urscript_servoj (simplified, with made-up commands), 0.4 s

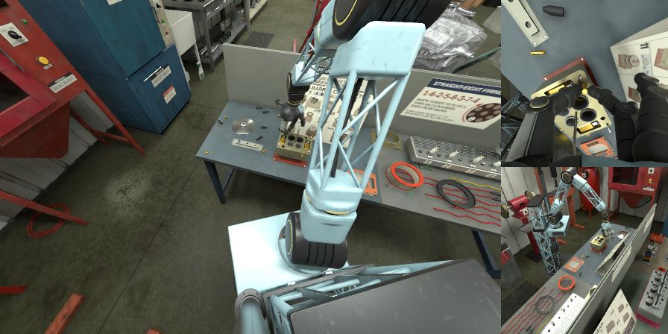R joints 18 24 4 115 -6 39 50, 625 -159 955, 3 -4 -100, 51 -86 5, 9, tips 0 -17 176, 30 96 176, 0 15 178, -30 97 176. Torso joints 474. Base. Camera 9 188 1613, 54 -12 -83, -22 -98 0
servoj([0.3127, 0.4200, 0.0666, 2.0118, -0.0993, 0.6732, 0.8645])
rq_move(240)
set_thumb([0.000, -0.017, 0.176])
set_index([0.030, 0.096, 0.176])
set_middle([0.000, 0.015, 0.178])
set_ring([-0.030, 0.097, 0.176])
set_torso([0.474])
set_base([0.000, 0.000, 0.0000])

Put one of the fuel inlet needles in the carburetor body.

rq_move(235)
set_thumb([0.000, -0.018, 0.176])
set_middle([0.000, 0.018, 0.178])
set_base([0.000, 0.000, 0.0002])
